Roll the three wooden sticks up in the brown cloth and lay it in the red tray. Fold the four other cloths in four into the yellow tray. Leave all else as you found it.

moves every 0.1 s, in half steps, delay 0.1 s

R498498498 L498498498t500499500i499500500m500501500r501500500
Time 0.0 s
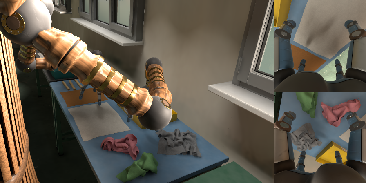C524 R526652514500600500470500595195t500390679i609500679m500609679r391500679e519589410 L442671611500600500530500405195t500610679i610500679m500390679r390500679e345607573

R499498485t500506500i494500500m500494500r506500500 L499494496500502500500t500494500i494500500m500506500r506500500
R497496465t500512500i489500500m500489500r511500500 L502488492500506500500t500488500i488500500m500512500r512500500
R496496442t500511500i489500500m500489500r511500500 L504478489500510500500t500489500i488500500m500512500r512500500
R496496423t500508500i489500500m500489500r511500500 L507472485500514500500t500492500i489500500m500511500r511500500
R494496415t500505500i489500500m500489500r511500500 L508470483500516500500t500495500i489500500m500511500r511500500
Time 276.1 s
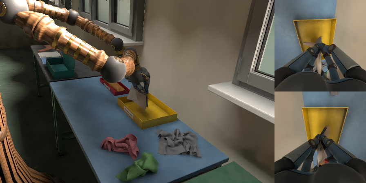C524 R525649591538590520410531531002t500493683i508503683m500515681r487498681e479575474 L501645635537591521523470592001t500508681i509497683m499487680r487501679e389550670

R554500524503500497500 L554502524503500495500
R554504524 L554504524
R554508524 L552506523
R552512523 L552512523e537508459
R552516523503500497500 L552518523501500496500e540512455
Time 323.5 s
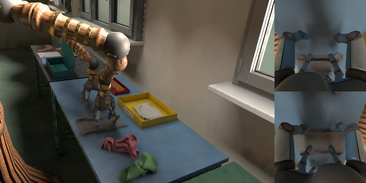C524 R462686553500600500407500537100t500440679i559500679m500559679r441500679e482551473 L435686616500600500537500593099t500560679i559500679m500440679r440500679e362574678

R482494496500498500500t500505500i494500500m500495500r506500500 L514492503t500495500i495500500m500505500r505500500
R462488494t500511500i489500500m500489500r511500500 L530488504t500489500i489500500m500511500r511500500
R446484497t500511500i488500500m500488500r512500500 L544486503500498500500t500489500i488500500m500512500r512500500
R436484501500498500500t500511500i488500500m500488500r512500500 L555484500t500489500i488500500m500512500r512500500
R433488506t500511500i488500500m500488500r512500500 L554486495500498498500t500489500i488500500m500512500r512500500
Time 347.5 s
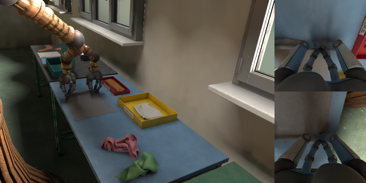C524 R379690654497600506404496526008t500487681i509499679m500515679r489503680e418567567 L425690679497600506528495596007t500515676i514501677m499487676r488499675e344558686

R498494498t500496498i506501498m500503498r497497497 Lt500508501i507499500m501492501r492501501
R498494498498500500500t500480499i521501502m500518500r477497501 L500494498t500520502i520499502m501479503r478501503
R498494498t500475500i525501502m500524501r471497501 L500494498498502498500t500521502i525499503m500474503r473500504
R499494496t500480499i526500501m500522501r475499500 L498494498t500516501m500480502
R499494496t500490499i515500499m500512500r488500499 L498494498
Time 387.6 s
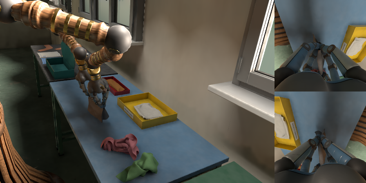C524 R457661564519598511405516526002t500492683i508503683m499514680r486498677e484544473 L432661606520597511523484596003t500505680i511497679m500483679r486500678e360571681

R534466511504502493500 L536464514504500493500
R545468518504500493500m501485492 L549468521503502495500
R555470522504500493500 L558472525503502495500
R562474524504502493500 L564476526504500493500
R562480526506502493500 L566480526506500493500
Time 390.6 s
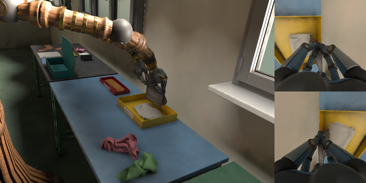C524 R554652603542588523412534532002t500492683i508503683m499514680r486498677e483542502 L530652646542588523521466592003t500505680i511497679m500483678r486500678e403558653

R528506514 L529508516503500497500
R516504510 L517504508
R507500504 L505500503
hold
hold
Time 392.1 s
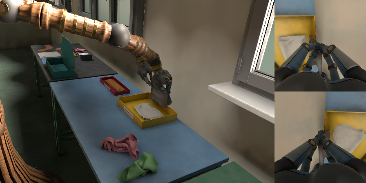C524 R562655607544587524412535533002t500492683i508503683m499514680r486498677e480547509 L538655650544586524520464591003t500505680i511497679m500483678r486500678e408560645

hold
hold
hold
hold
R494506499500500498500 L494506501e510502480
R494516499501500496500 L494516499502500498500
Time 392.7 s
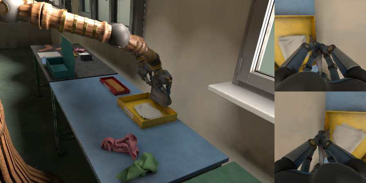C524 R562655607544587524412535533002t500492683i508503683m499514680r486498677e480547509 L538655650544586524520464591003t500505680i511497679m500483678r486500678e408560645

R492524498503500497500 L494524499503500495500
R491528496503500495500 L491530496503500495500
R485530493e492522510 L483530494503500495500
R478528489501500496500 L478526489
R474522488 L474522488
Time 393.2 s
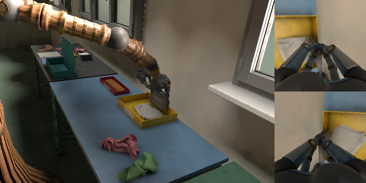C524 R560662606547585526413537533002t500492683i508503683m499514680r486498677e479551509 L537662649547584526519461590002t500505680i511497679m500483678r486500678e406563644

R470520485 L470520485
R470516485500500502500 L470518485
R471516484 L470516485498500502500
R470518485500500502500 L470516485497500503500
R470518485499500504500 L470520485e499508496
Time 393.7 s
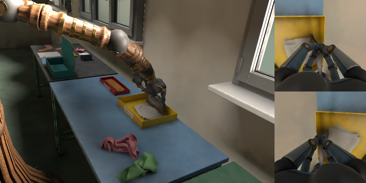C524 R553668603547585526414538533002t500492683i508503683m499514680r486498677e480554504 L530668646547584526519462590002t500505680i511497679m500483678r486500678e402567648

R470518485497500503500 L470520485499500504500
R470520485 L470518487
R470522485500500502500e497512503 L470520485498500502500
R472520486499500504500 L472520486497500503500
R474518486497500503500 L474520488
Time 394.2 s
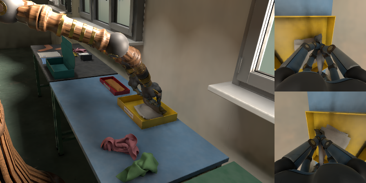C524 R546675599545586525413536533002t500492683i508503683m499514680r486498677e480556501 L522675642545586525520463591002t500505680i511497679m500483678r486500678e399570650

R474522486497500503500 L474522488497500503500
R476522487497500505500 L474524486497500505500
R476522487497500505500 L476522487497500505500
R474524488497500505500 L476522489497500505500
R474526488497500505500 L476524489499500506500
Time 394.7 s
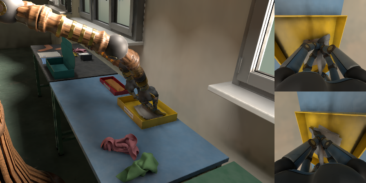C524 R540681595541588523411533532002t500492683i508503683m499514680r486498677e479558499 L516681638541588523521467592002t500505680i511497679m500483678r486500678e396573651

R476524489497500505500 L476524489497500505500
R478522487497500505500 L476524489496500507500
R480520490496500507500 L479522491496500507500
R481518492496500507500 L482518490496500507500
R485512493497500505500 L485512493497500505500
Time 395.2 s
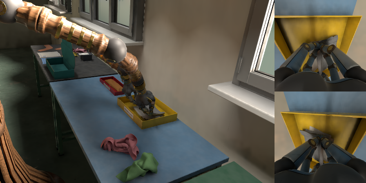C524 R534689592536591520409529531002t500492683i508503683m499514680r486498677e478562499 L510689635536591520523471593002t500505680i511497679m500483678r486500678e395577649

R489508494497500503500 L489508496497500503500
hold
hold
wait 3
R498498500 L498498500
hold
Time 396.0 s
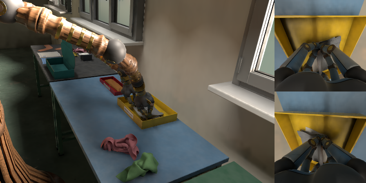C524 R532691591533593518409527531002t500492683i508503683m499514680r486498677e477563499 L508691634533593518524473593002t500505680i511497679m500483678r486500678e395578648

hold
hold
hold
R498496500500500502500t500511494i486497493m501488493r504502497 L498498500500500502500t500495496i491503494m500508495r506500496
Rt500495499i503497498m501502497r493502500 L498496502t500511500i507503498m500495499r493500499
R498496500498500502500t500480498i521497499m501521501r480502502 L496496501500500502500t500526501i526503502m500481500r479500501
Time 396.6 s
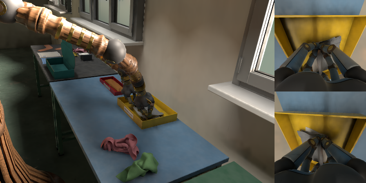C524 R532691591532593518408526531003t500492683i508503683m499514680r486498677e477563500 L508691634532593518524473593003t500506679i512497679m500483678r486501678e396578648

R497496497497500503500t500472497i527498498m501521501r477502503 L496496501497500503500t500530501i527503501m499475502r474499502
R498494500i526499499m500520500r482501502 L496494501t500521500i523501501r478500502
R498494498500500502500t500488498i516499498m500510499 L496494501500500502500t500514499r488500501
R497492497500500502500t500496499 L494494501500500502500t500507499
R497492497497500503500m500502500r499500500 L496492501497500503500
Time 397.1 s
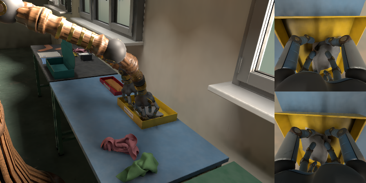C524 R532690590530594517408524530054t500463679i536500680m500537679r463500679e477563500 L508691634530594517525475594061t500540679i540500679m500459679r459500679e396577648

R497492497 L496490501e512492492
R495492497500500502500i501500500 L494490501500500502500
R495490495500500502500 L494490501500500502500
R495486495498500502500e502492511 L492486500
R495472495498500502500 L490472500500500502500
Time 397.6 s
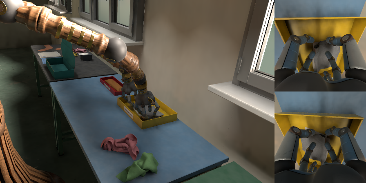C524 R532688589528595515407522530056t500462679i538500679m500538679r462500679e478561500 L507689635528595516525477594064t500542679i541500679m500458679r458500679e396575649

R491456494500500502500 L488456497497500503500
R486444489499502504500 L485444495497500503500
R481440484497502505500 L479440493499500504500
R472446476497502505500e513462476 L478448489497500505500e500474518
R462456467498504508500e511466470 L476458487496500507500
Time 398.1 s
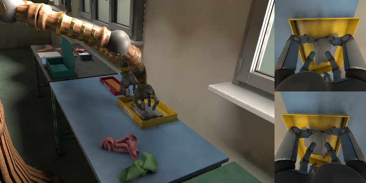C524 R528675586525596514407520531056t500462679i538500679m500538679r462500679e482552494 L503676634525596514526479594064t500542679i542500679m500458679r458500679e394570657

R452464457498504508500e509472459 L475462482496500507500
R441468451496504507500e506472452 L476466477496500507500
R434470447496506507500e504476452 L477470473496500507500
R429474450496506509500e501482455 L476476470496500507500
R428482456496504509500e500488463 L476482470496500507500
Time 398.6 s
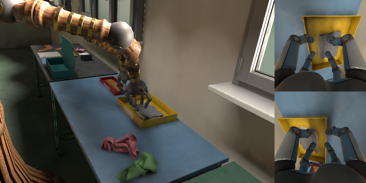C524 R513666573520597511408515535056t500462679i538500679m500538679r462500679e484542480 L497666627520597511527484595064t500542679i542500679m500458679r458500679e393565661

R428490462496504509500e498492469 L478488471496500507500
R429494470496506507500e498496479 L478494471496500507500
R427498476496508507500e498504489 L478496471496500507500
R429500479496508507500e498508491 L478498469495500505500
R428500481496508507500e497510493 L480500469497500505500
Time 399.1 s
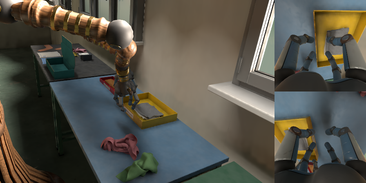C524 R493664564514599507409510540056t500462679i538500679m500538679r462500679e484539470 L491664619513599508528489595064t500542679i542500679m500458679r458500679e393564661

R427500480496508507500e497510493 L480500467497500505500
R427502480496508507500e497514495 L479500463497500505500
R426504482496508507500e497516495 L479500463496500507500
R425506486496508507500e498516502 L482502461496500507500
R423508488496508507500 L484504462497500505500
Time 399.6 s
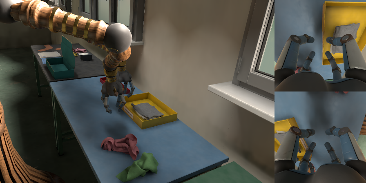C524 R473665558508600504412506547056t500462679i538500679m500538679r462500679e483542467 L486665608508600505528493596064t500542679i542500679m500458679r458500679e395565659

R421508487496508507500 L482504459497500505500
R421510489497508505500 L483504457497500505500
R422512493499508506500 L483506457497500505500
R427512497499508506500 L484508460497500505500
R435512498497506505500e496526518 L487508465497500505500
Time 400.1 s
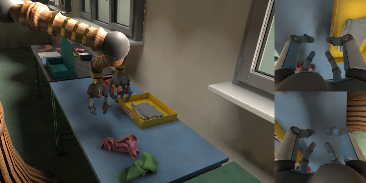C524 R452668555503600502416501554056t500462679i538500679m500538679r462500679e481549467 L482667596502600502528497596064t500542679i542500679m500458679r458500679e397568654

R449512499497504503500e498518520 L491506476
R465508501 L494502482
R481502502500502502500
L497498497
hold
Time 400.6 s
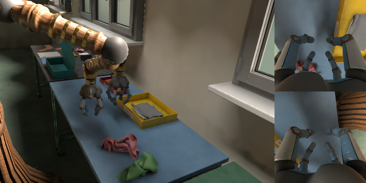C524 R442670555500600500418500557056t500462679i538500679m500538679r462500679e480555470 L480668591500600501528499596064t500542679i542500679m500458679r458500679e399569650

hold
hold
hold
R498500500
R498500502
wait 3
B500498500
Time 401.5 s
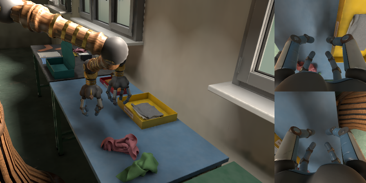C524 R442671555500600500418500557056t500462679i538500679m500538679r462500679e480555470 L480668591500600501528499596064t500542679i542500679m500458679r458500679e399569650

B499494500
B498487500
B497479500
B496472500
B495465500
